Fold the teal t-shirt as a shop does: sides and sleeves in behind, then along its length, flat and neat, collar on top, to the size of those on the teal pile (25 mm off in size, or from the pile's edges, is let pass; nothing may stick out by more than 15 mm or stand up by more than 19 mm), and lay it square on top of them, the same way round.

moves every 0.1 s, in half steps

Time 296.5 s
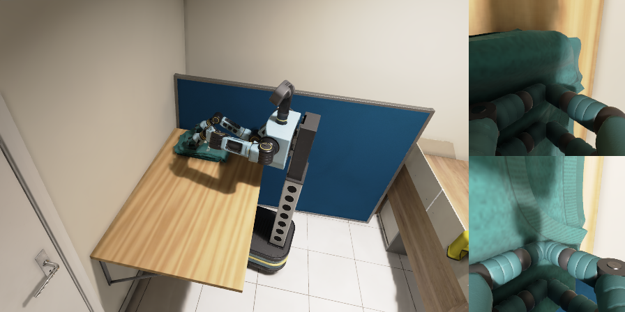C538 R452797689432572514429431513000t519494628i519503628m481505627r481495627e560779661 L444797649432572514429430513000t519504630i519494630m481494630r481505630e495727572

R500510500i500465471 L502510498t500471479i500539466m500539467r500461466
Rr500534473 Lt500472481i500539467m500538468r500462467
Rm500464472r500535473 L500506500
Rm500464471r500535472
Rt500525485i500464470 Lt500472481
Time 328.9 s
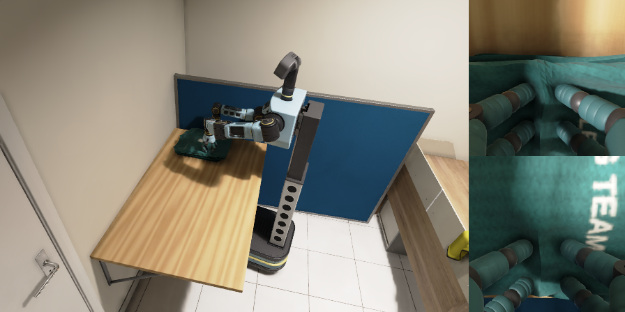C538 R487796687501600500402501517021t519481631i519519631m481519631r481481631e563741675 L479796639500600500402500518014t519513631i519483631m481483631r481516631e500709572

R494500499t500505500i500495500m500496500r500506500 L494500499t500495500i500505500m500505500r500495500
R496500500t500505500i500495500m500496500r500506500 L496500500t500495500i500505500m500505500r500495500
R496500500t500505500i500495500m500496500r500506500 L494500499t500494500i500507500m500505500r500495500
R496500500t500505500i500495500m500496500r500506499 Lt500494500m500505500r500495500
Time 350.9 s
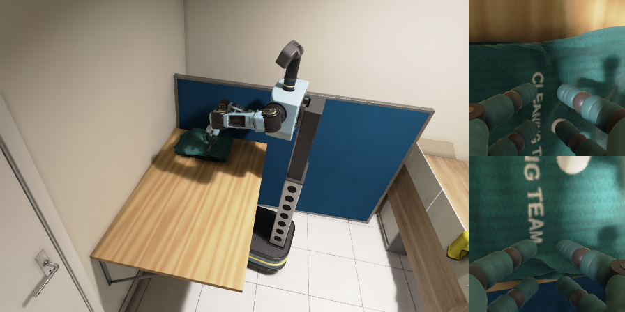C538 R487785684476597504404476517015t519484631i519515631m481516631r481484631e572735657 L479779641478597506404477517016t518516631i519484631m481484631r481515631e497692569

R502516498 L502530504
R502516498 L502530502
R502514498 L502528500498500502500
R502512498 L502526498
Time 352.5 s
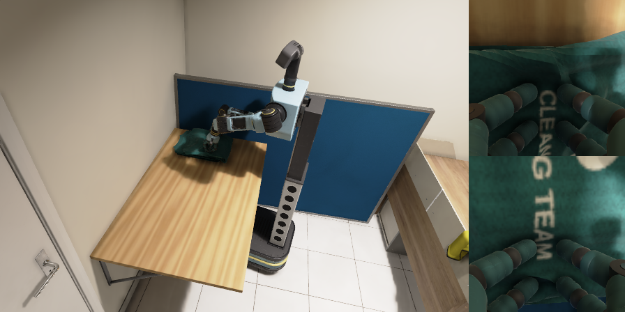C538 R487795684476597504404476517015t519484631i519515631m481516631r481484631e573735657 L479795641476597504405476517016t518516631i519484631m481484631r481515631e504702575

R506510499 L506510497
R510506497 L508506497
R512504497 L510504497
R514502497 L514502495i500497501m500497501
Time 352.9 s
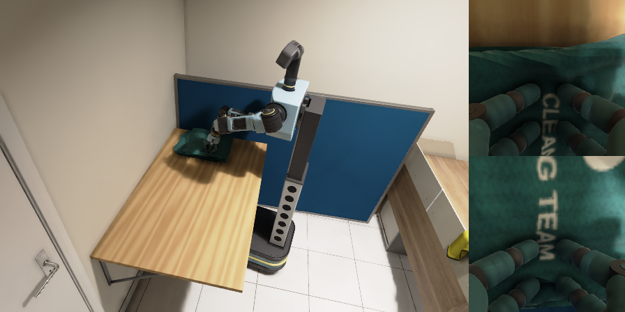C538 R488796684476597504405476517013t519486630i519515631m481516631r481486630e573736657 L480796641476597504405475517013t518516631i519487630m481487630r481515631e505702575

R516502495t500497501r500497501 L516502495i500496501m500496501
R520502496t500496501 L521500494i500494501m500495501
R523500494 L521500494i500493502m500494502
R523500494t499495502 L523500494i500492502m500493502
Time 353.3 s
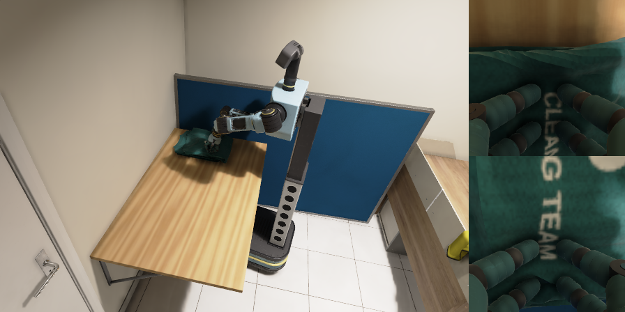C538 R490796684476597504405476517014t519486630i519515631m481516631r481486630e576737657 L483796641476597505405475517013t518516631i519487630m481487630r481515631e504702574

R523502494r500496502 L523502494m500493502
R522502496r500496501 L525502494i500493502m500493502e498496500
R522502496t500496501r500496501 L525502494m500493502e498494502
R525502494r500496501 L525502494i500493503m500492503
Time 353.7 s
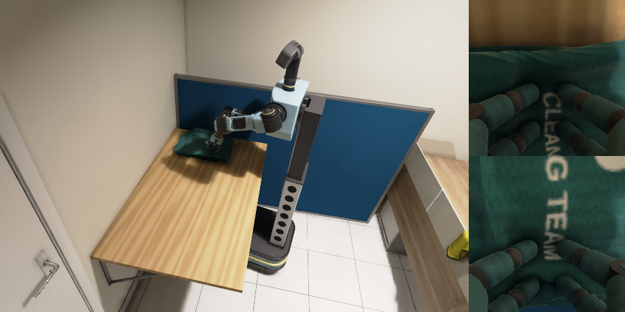C538 R494796683476597504405476517015t518485631i519516631m481516631r481485631e579738656 L486796640476597505405475517014t518516631i519486630m481486630r481515631e503701574

R525502494r500495501 L525502494i500492503
R525502494 L525502494m500492503
R525502494t501496501 L525502494i500492502m500491502
R524502496 L525504494i500492502m500491502
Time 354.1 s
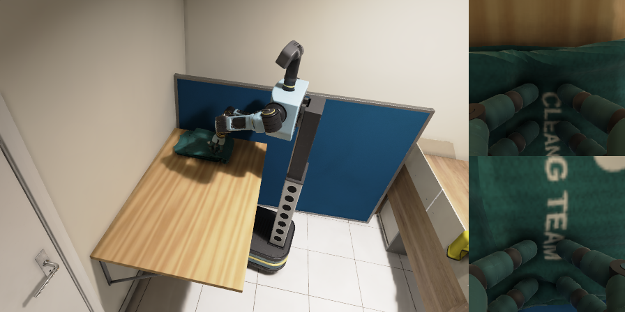C538 R497796682476597504405476517015t518484631i519516631m481516631r481484631e583739654 L489796640476597505405475517015t518516631i519485631m481485631r481515631e503701573

R522502496 L523504494
R520502496t500496501 L523504494i500491502m500491502
R520502496 L521502494
R518502496t500496501 L520504496
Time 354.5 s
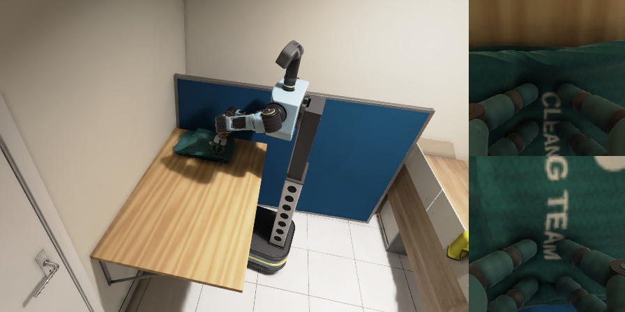C538 R500796682476597504405476517015t519484631i519516631m481516631r481484631e586739654 L492796639476597505405475517015t518516631i519485631m481485631r481515631e503701573

R518502496 L518504496m500491502
R516500495 L516502495m500491502
R512494497 L514494495
R508484497r500496502 L510486497m500491503
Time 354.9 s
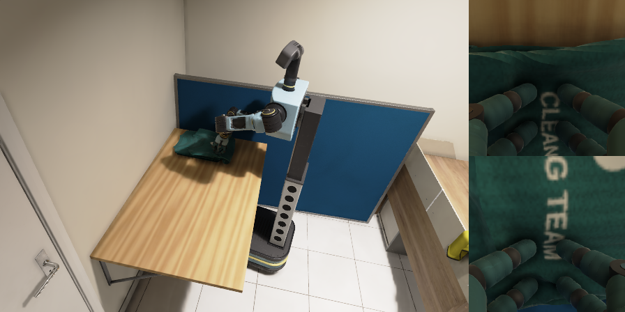C538 R502796681476597504405476517016t519483631i519516631m481516631r481484631e588740653 L494796639476597505405475517017t518516631i519483631m481483631r481515631e502700573

R506476499 L506478497i500492502
R504470498 L506472497i500495502
R504470498t499500500r500501500 L504470498i500498501m500498500
R502472498t500503500r500503499 L502470498i500505499m500504499
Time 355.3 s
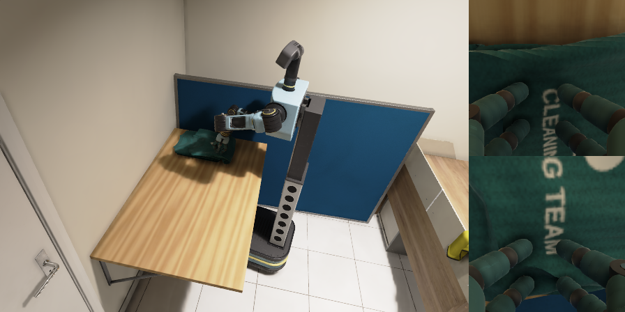C538 R503792681476597504404476517019t519480632i519516631m481516631r481480633e588740653 L495792639476597505405475517023t518516631i519476633m481476633r481515631e501698571

R502480498t500503499 L502480498i500507498m500507498
Lm500507498
hold
Rr500501499
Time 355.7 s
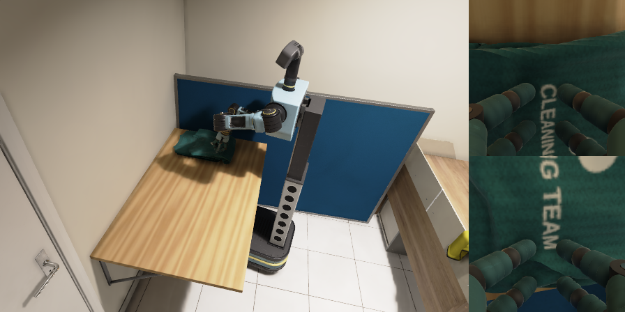C538 R503789681476597504404476517016t519484631i519516631m481516631r481483632e588740653 L495790638476597504405475517017t518516631i519483631m481483631r481515631e500697571

hold
hold
R508492499t500488500i500513500m500512500r500488500 L506492495t500512500i500489500m500489500r500512500
R514484501t500485500i500516500m500515500r500485500 L513484493t500515500i500486500m500485500r500516500
R522476502t500488500 L519474490
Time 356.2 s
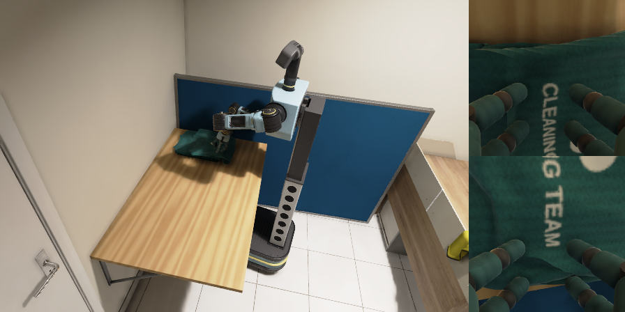C538 R504788682476597504404476517039t519472631i519527631m481527632r481473631e589740653 L496788638476597505405475517038t518528631i519474632m481474631r481526631e499696570

R528472502i500507500 L525472486
R534474501 L531474485r500503500
R538480499 L535482487
R541488495 L541490487
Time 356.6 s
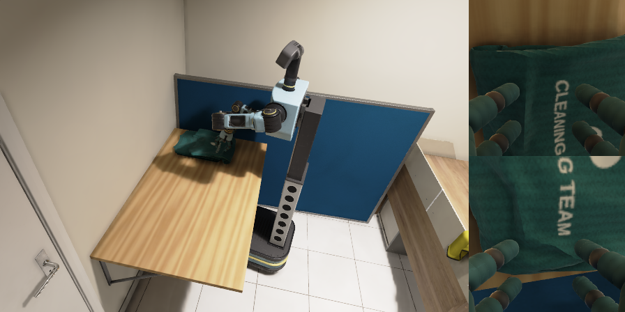C538 R510784682476597504405476517046t519469631i519531631m481531631r481469631e593741652 L502784636476597505405475517046t518531631i519469631m481469631r481531631e498694569

R545496492 L545496490500500498500
R549500490 L549500488
R551502490500502498500e538498481 L551502488
R551502490e538498479 L551504488
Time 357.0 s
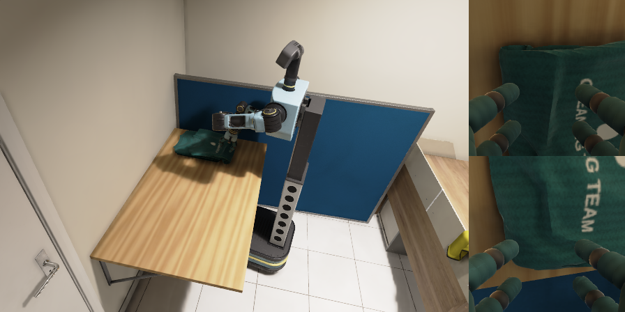C538 R518784681476597504405476518046t519469631i519531631m481531631r481469631e600741650 L510784634476597505405476517046t518531631i519469631m481469631r481531631e498694569

R551504490500500498500 L551504490500500498500
R549508488 L547506490
R545508490 L547508492
R539508491500500498500 L541508491e507506511
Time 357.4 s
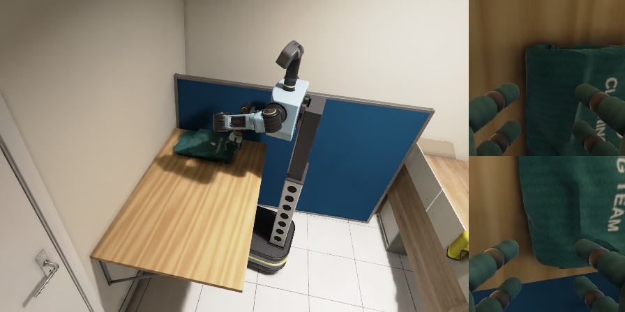C538 R526785679477597504404477517046t519469631i519531631m481531631r481469631e608740647 L518785633477597505404477517046t518531631i519469631m481469631r481531631e499696570

R533508493 L535508493
R523506494 L521504494
hold
R504500498
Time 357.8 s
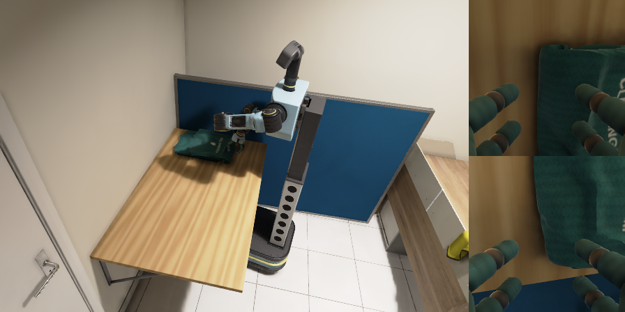C538 R529786679478597504404477517046t519469631i519531631m481531631r481469631e612739646 L521786632477597505404477517046t518531631i519469631m481469631r481531631e500697571

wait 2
L502500498
Rt500494500i500506500m500506500r500494500 Lt500506500i500494500m500494500r500506500
R502498498500500504500t500493500i500507500m500507500r500493500 L502500498500500502500t500507500i500493500m500493500r500507500
R502500498501500506500 L500500498501500506500
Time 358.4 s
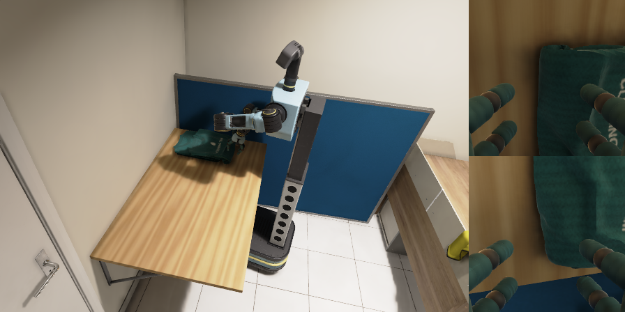C538 R529786679477597504404476517056t519464631i519536631m481536631r481464631e612739646 L521786632477597505404476517056t518537631i519464631m481464631r481536631e500697571

R502500498501500510500 L500502498501500510500
R502502498503500512500 L502502496503500512500
R502506498503500514500 L502504496503500514500
R500508500503500516500 L502508496503500516500
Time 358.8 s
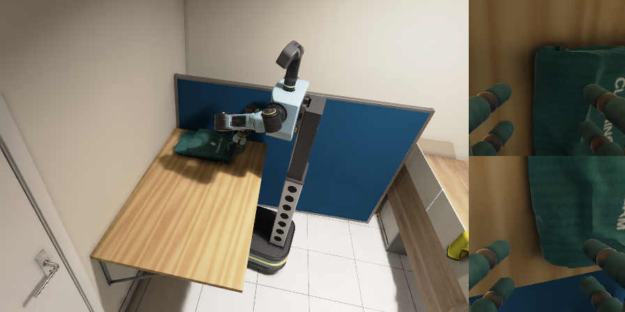C538 R529787679470595505406470517059t519462631i519537631m481538631r481462631e615738644 L521787632470595506406469517059t518538631i519463631m481462631r481538631e501697573

R500512500504500518500 L502512496502500518500
R498512500504500520500 L502514496502500518500
R498516498504500520500 L500516496504500520500
R498518498504500520500 L500518498504500520500
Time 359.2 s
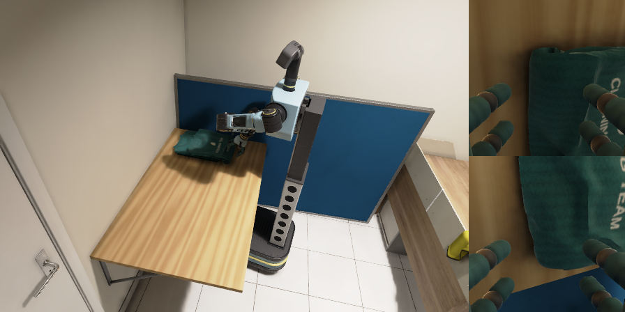C538 R529789679459591507410459516059t519462631i519537631m481538631r481462631e620737643 L521789632459591508410459516059t518538631i519463631m481462631r481538631e503699575

R496522500504500520500 L500522496504500520500
R496524500504500520500 L500524498504500520500
R494526501504500520500 L498526498504500520500
R494526499504500520500 L498526498504500520500
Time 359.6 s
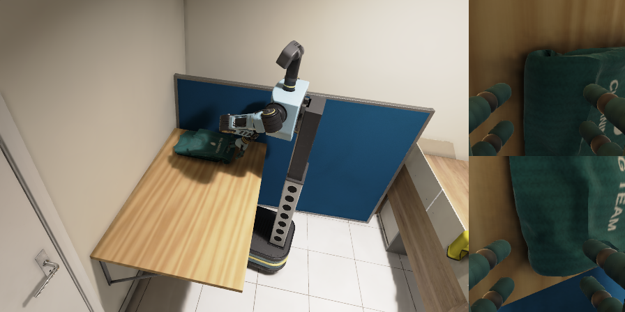C538 R527794679449585509416448515059t519462631i519537631m481538631r481462631e623735642 L520794632449585509416448515059t518538631i519463631m481462631r481538631e507703578

R492526501503500516500 L496528500503500516500
R490528501501500510500 L494528499503500510500
R484532501 L488532501
R480534500 L482534500e511528487
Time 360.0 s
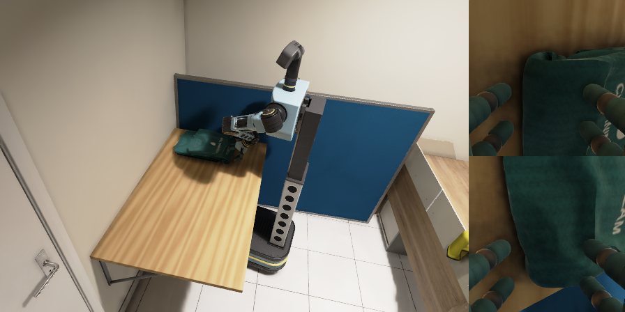C538 R525799680444582510419443515059t519462631i519537631m481538631r481462631e624735643 L518799632444582510419443514059t518538631i519463631m481462631r481538631e511707580

R480532500 L480532500e509526485
R484526501 L482526500
R490516499 L490516499
L496508500
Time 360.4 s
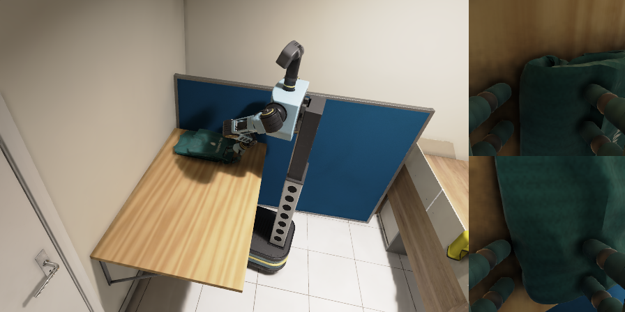C538 R522803680444582510419443515059t519462631i519537631m481538631r481462631e620737644 L516803633444582511419443514059t518538631i519463631m481462631r481538631e512710578

hold
L500500498500500502500
hold
hold
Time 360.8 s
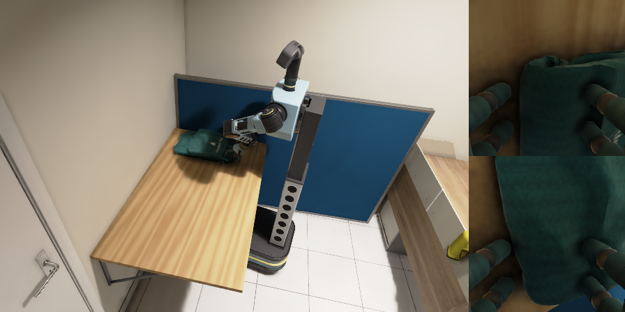C538 R522803680444582510419443515059t519462631i519537631m481538631r481462631e620737644 L515803633443582510420442514059t518538631i519463631m481462631r481538631e513711578

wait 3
R500498498
hold
hold
R498500498502500502500t500505500i500495500m500495500r500505500 L500500498500500498500t500495500i500505500m500505500r500495500
R498500500 L498500500
R496500500t500505500i500495500m500495500r500505500 L496500500t500495500m500505500r500495500
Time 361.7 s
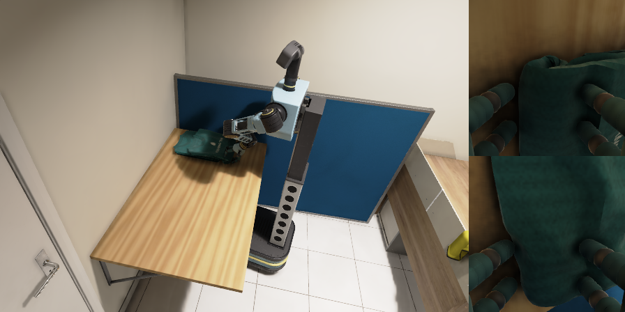C538 R522803680443582510420442514052t519466631i519534631m481534631r481466631e620737644 L515804633444582510419443514052t518534631i519466631m481466631r481534631e513710578

R496498500t500505500i500495500m500495500r500505500 L494500499t500495500i500505500m500505500r500495500
R496500500t500505500i500495500m500495500r500505500 Lt500495500i500505500m500505500r500495500
R496500498t500505500i500495500m500495500r500505500 L496500500t500495500i500505500m500505500r500495500
R496500498t500505500i500495500m500495500r500505500 L496500500t500495500i500506500m500505500r500495500
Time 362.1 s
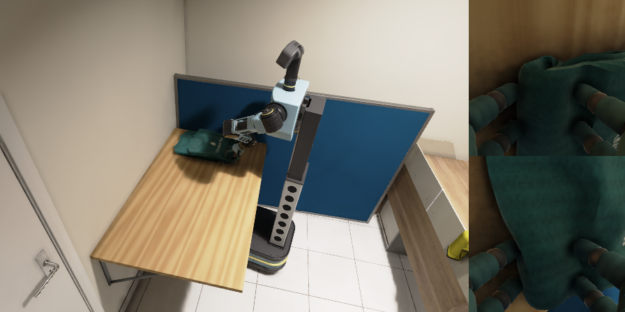C538 R521803680443582511420442514041t519472631i519529631m481530631r481471631e619737644 L514804633444582510419443514041t518529631i519471632m481471631r481529631e512710578

R496500498t500505500i500495500m500494500r500505500 L496500500t500495500i500506500m500505500r500495500
R496500500t500505500i500495500m500494500r500505500 L496498500t500494500i500506500m500505500r500495500
R496500500t500505500i500495500m500494500r500505500 L496500500t500494500i500506500m500506500r500494500
R496500500t500505500i500495500m500494500r500505500 L496500500t500494500i500506500m500506500r500494500
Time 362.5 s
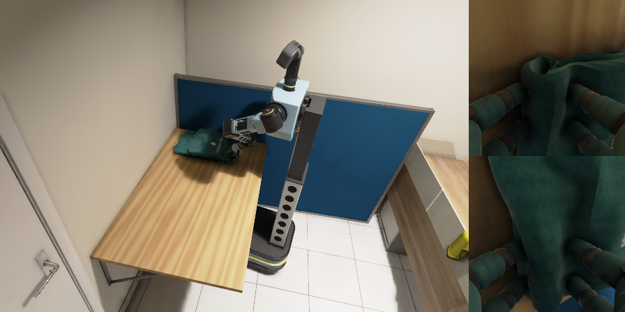C538 R520804680443582510420442514031t519478631i519525631m481524632r481477631e618737644 L513804633444582510419443514028t518522631i519478632m481477631r481524631e512710578

R496500500t500505500i500495500m500494500r500505500 L496500498t500494500i500506500m500506500r500494500
R496500500t500505500i500495500m500494500r500505500 L496500498t500494500i500506500m500506500r500494500
R494500499t500506500i500495500m500493499r500505500 L494500499t500494500i500506500m500506500r500494500
Rt500506500i500494500m500493499r500505500 Lt500494500i500507500m500506500r500494500
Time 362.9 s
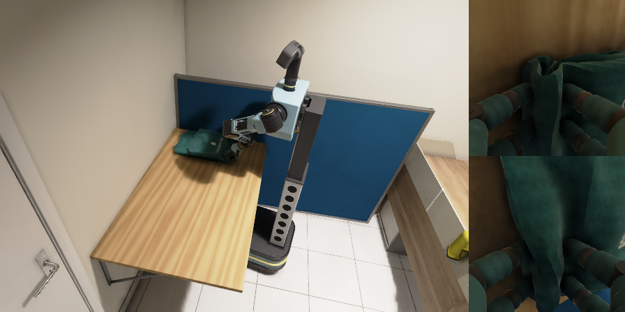C538 R519804681443581510420442514021t519484632i519521632m481519632r481482631e617738645 L513804633444582510419443514017t518516632i519483632m481483631r481519632e512710578

R494500499t500506500i500494500m500493500r500505500 L494500499t500493499i500507499m500506499r500493499
Rt500506500i500494500m500494500r500505500 Lt500493499i500507499m500506499r500493499
R494500499t500507499i500493499m500493499r500506499 L494502499t500493499i500508499m500506499r500493499
R494502499t500507499i500493499m500492499r500506500 Lt500498499m500506500
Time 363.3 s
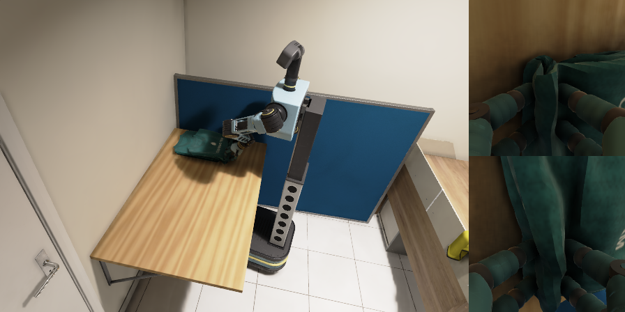C538 R518803681443581510420442514014t519488632i519518632m481516632r481485632e617738645 L512804633444582510419443514011t518513632i519486633m481486632r481514632e512710577

R494502499t500502499i500492499m500492499r500506500 L494502499i500503499r500494500
R494502501i500497499m500497499r500507499 Lm500507499r500493499
R494502501i500498499r500508499 L494500499m500508499r500497499
Rr500509499 L496500500i500505498m500505498r500496498
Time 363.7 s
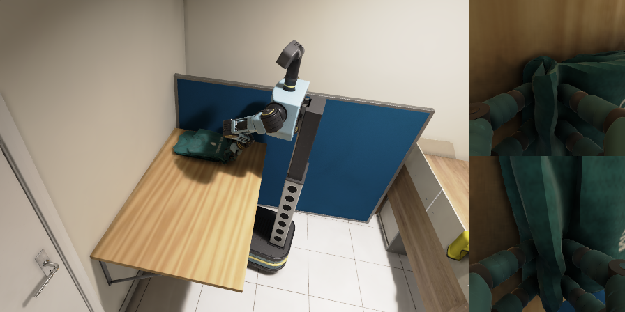C538 R517804681443581510420442514014t519487632i519517632m481516633r481488632e616738645 L511804633444582510419443514012t518514632i519486632m481488633r481514632e512710577

Rr500508499 Lt500487494i500522490m500521489r500479490
Rr500509498 Lt500476487i500536477m500535476r500463477
Rt500508497i500488496m500486495r500513494 Lt500469480i500544465m500543464r500456465
Rt500519490i500471486m500469484r500529482 Lt500470481i500542466r500457466
